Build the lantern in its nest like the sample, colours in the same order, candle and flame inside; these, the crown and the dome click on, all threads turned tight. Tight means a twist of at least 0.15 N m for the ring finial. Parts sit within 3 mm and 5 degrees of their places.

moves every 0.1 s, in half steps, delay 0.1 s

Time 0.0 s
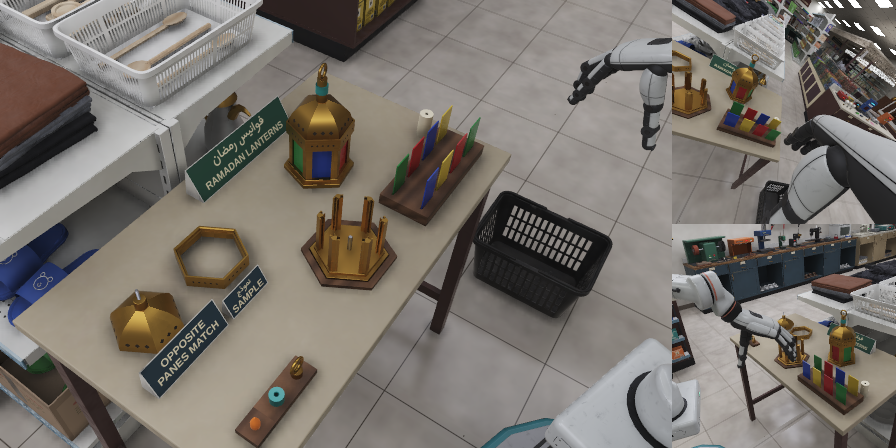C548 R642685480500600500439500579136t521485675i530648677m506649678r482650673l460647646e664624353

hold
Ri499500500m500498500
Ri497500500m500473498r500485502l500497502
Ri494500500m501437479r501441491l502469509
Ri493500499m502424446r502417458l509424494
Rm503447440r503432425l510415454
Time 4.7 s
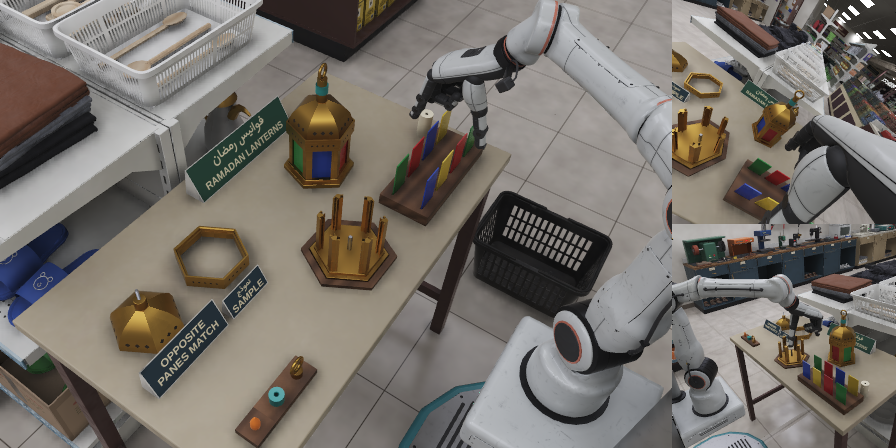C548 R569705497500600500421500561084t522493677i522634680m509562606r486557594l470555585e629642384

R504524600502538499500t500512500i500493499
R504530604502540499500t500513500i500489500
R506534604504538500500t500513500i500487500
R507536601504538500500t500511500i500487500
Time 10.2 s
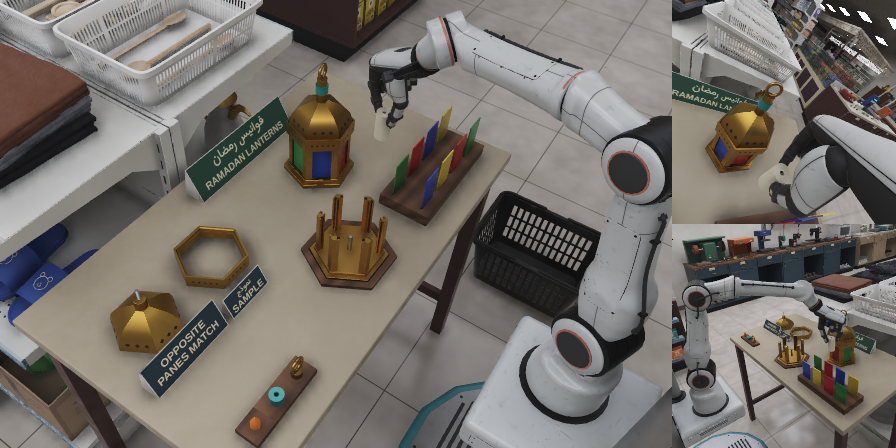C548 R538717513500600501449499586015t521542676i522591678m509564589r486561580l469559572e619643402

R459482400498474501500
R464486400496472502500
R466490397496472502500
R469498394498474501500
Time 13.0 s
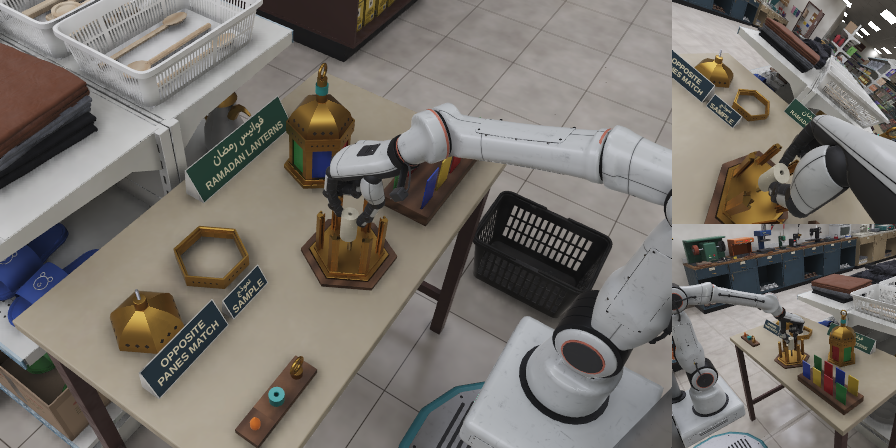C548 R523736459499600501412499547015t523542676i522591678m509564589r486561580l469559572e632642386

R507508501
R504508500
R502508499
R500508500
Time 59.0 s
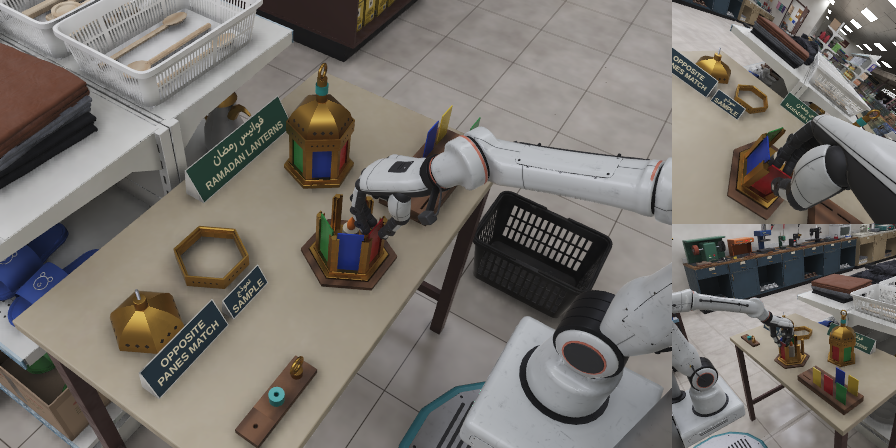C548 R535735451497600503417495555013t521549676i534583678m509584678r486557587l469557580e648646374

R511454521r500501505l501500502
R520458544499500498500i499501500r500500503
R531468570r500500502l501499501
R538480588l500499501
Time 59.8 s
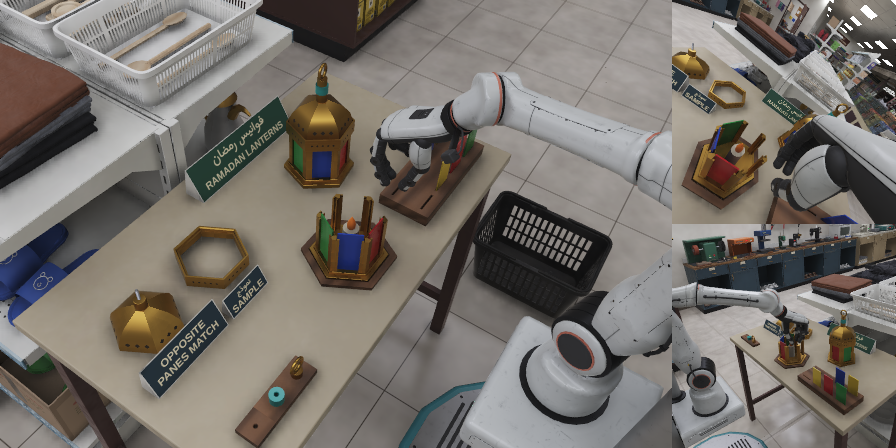C548 R547723478497600502416497555014t521549676i533584678m509584678r486557594l470555584e634643379

R544506597501500497500
R543508595501500497500
R543508595
R545510594501502497500
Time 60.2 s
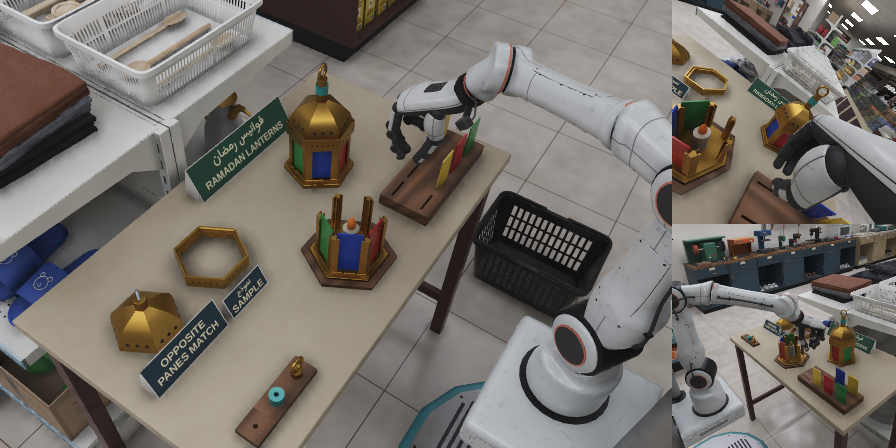C548 R556725499498600501416498555014t521549676i533584678m509584678r486557594l470555584e626642392

R545512594
R542514593499500498500
R542514593
R539516584
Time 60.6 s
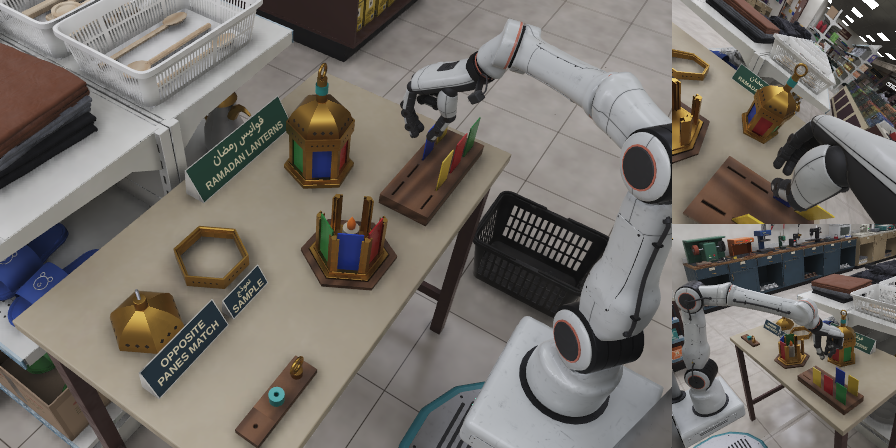C548 R566728520499600500416500555014t521549676i533584678m509584678r486557594l470555584e622644410

R533516569
R522516547501502497500
R510514524
R502510506
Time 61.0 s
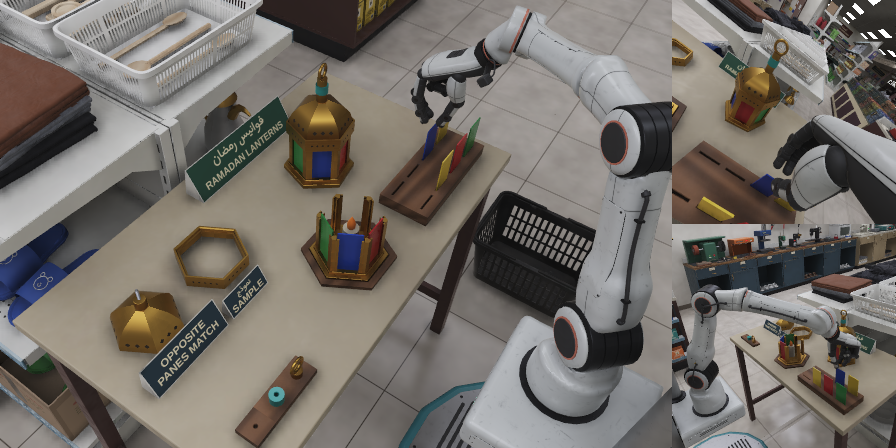C548 R571731533500600499417500555014t521549676i533584678m509584678r486557594l470555584e621647420

hold
hold
hold
hold
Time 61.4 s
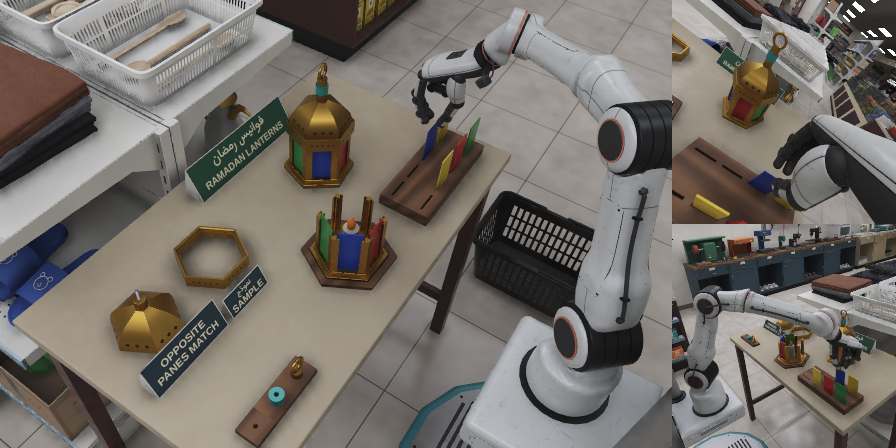C548 R572733534500600500417501555014t521549676i533584678m509584678r486557594l470555584e621648420

hold
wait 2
R500498496
hold
hold
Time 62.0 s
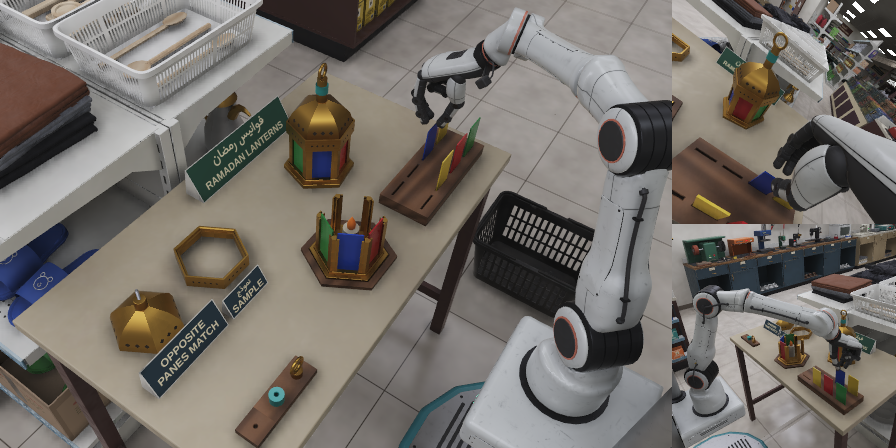C548 R572732533501600500417500555014t521549676i533584678m509584678r486557594l470555584e621647420

hold
R501516497
R503532497501498502500t500502500i500498500m500498500
R504534498t500504500i500496500m500495500
R502520499t500504500i500496500
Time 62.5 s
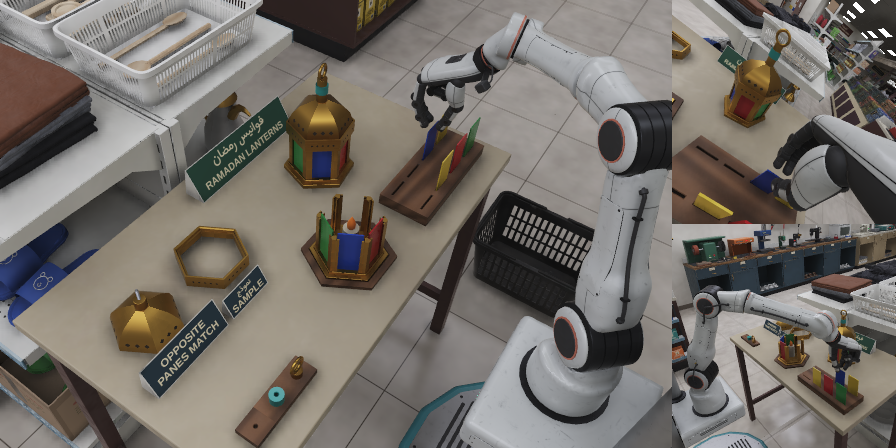C548 R572736533500600500416500555013t521549676i533584678m509584678r486557594l470555584e621648421

R501508497t500504500i500496500m500495500
R501502497t500504500i500496500m500495500
Rt500504500i500495500m500495500
Rt500502500i500495500m500499500
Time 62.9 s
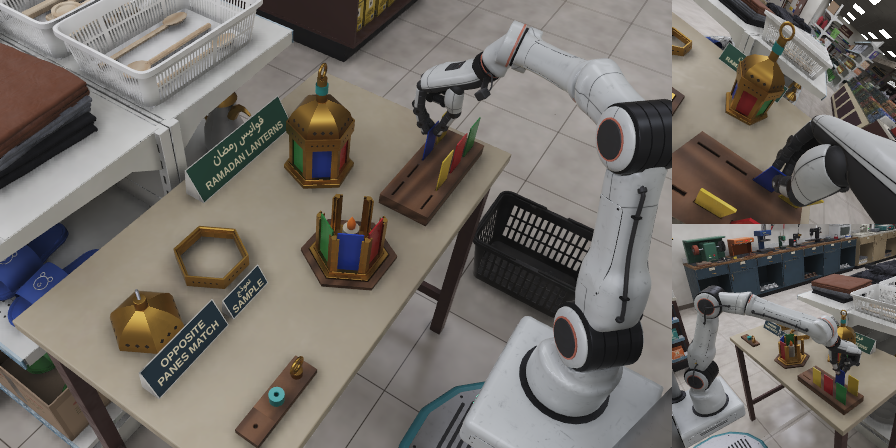C548 R572739533500600500416500555001t521555677i533578678m509577678r486557594l470555584e621648421

Rt500502499i500500499m500499499
Rt501506498i500499499m500497498r500500498l500500499
Rt501510497i499498499m499495498r500500496l500500496
Rt501510497i499496499r500500496l501501496
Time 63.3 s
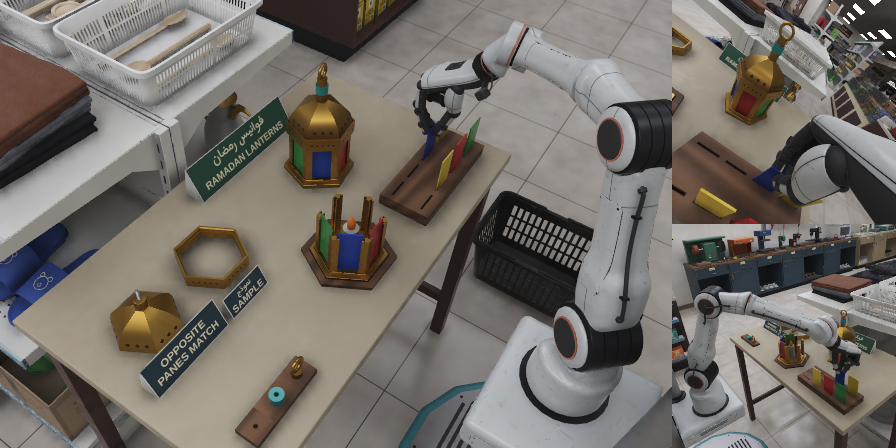C548 R572739533500600500416500555000t522556676i534577678m509576678r486557593l470555583e621648421

R499494498i499495498m499495498r500500496l501501496
R499480498r500500496l501501496
R499460498500502500500r500500496
R498432494500512500500m500495498r500501496l500501497
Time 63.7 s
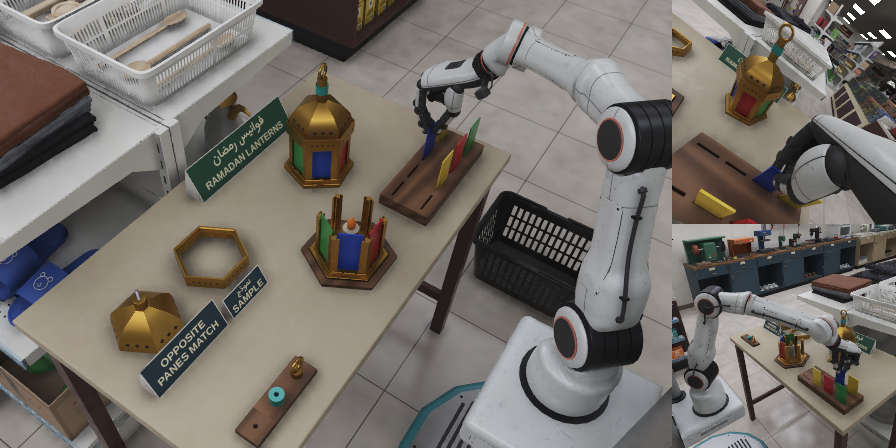C548 R572738533500600500416500555000t521556676i534576678m508576678r486557588l470556578e621648421

R493412488500520500500r500501496l500501497
R480406472502528499500
R467416457502532499500r499501497l500501497
R455428443503534501500
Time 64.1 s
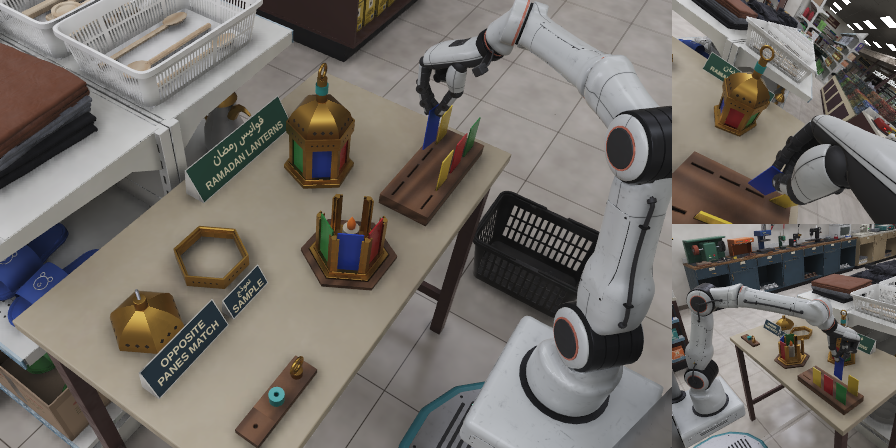C548 R569719529500600501427499568000t521556676i534576678m509576678r486558583l470558574e622644408

R449440434503532501500r499502498l500501498
R442454427502532499500
R438464424502534499500
R435474421501534502500i499496499r500502499
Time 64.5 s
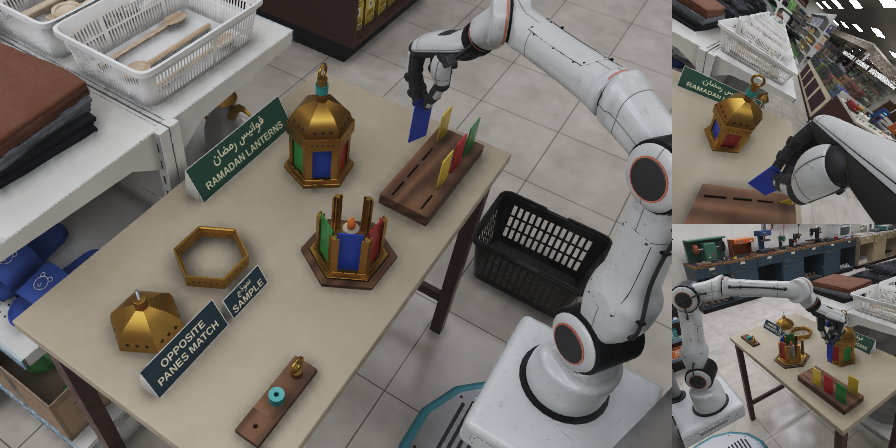C548 R558707515500600502446498584000t521556676i534576678m509576678r486559581l469559572e625642393

R437480420501532502500
R437488420500532500500
R434492419500534500500
R434498419500534500500
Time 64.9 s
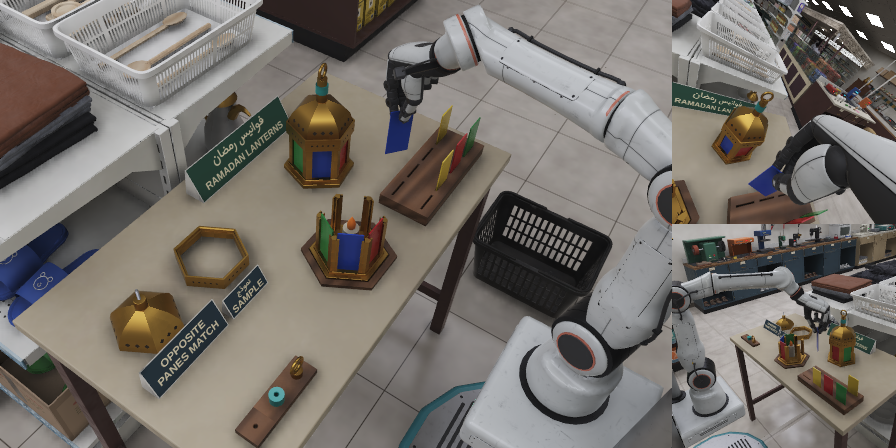C548 R546704500500600504466496594000t521556676i534577678m509576678r486561580l469559572e628642388

R434504419498534501500
R438508422498532501500
R442512427498530501500
R452516442497526499500
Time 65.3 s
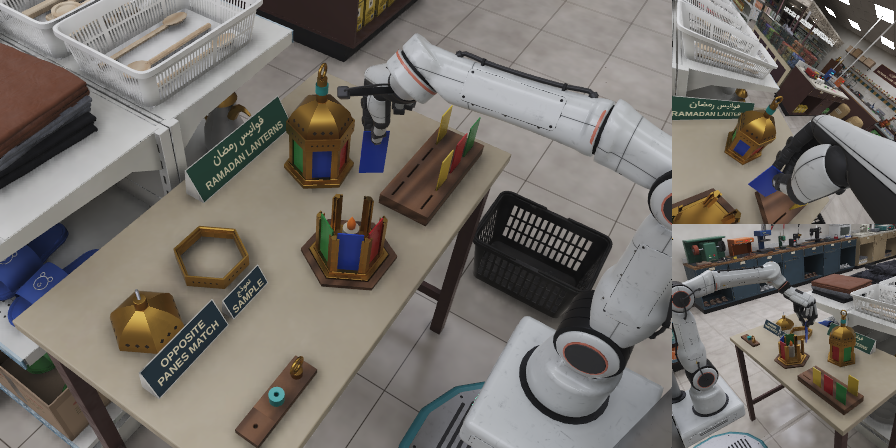C548 R530704480500600506494494600000t521556676i534577678m509576678r486561580l469559572e625642391

R469520461497518499500
R485520480
R498518494496502500500
hold
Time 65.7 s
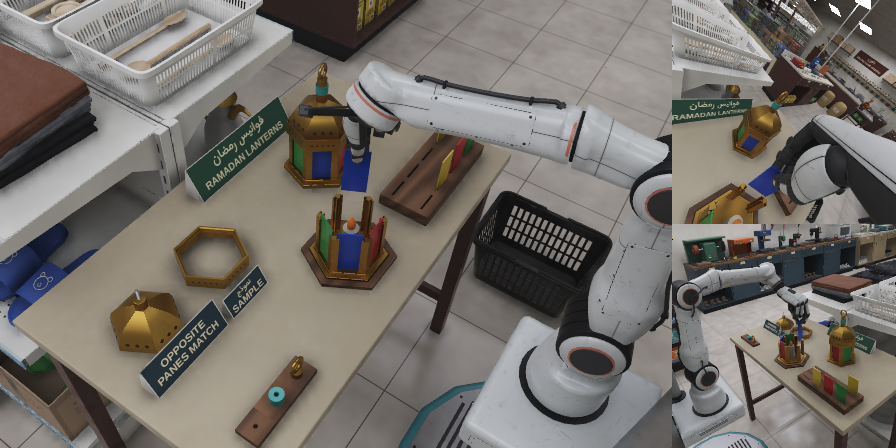C548 R524708473501600506505494600000t521556676i534577678m509576678r486561580l469559572e621642393

hold
hold
R502500499
hold
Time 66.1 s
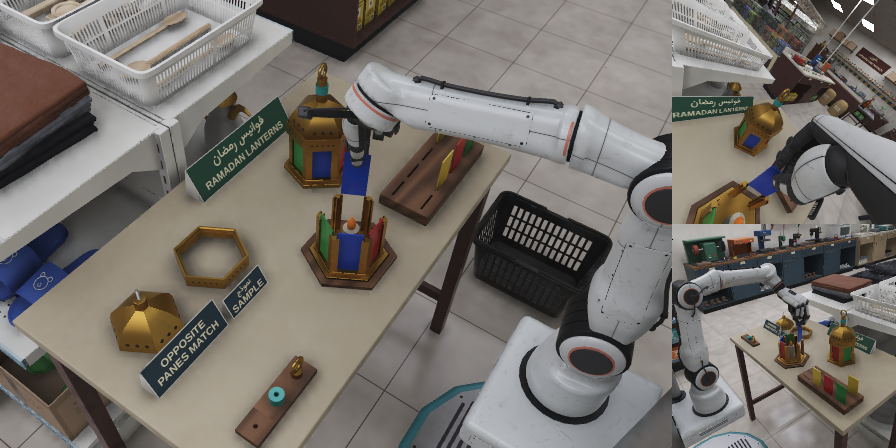C548 R524709473501600504506496600000t521556676i534577678m509576678r486561580l469559572e621642393

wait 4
R503498501
hold
hold
hold
R503502501
R500506500502496499500
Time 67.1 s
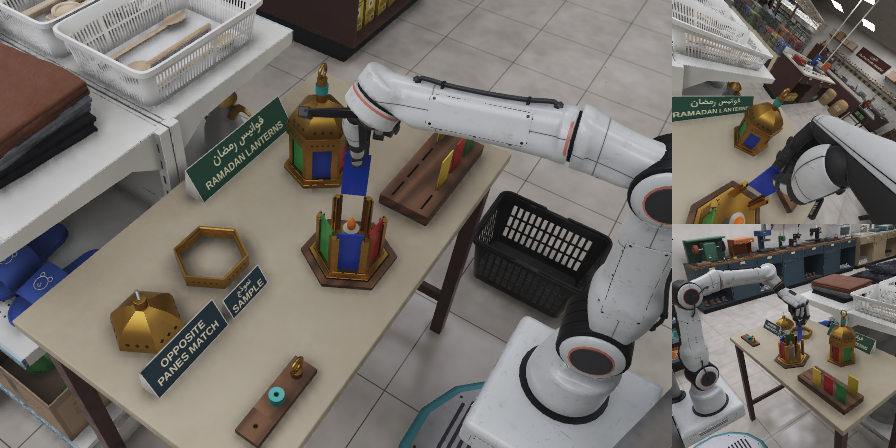C548 R524709473501600504506496600000t521556676i534577678m509576678r486561580l469559572e621642393

R500508500
R501508497502496499500
R502508499500498500500
R502508499
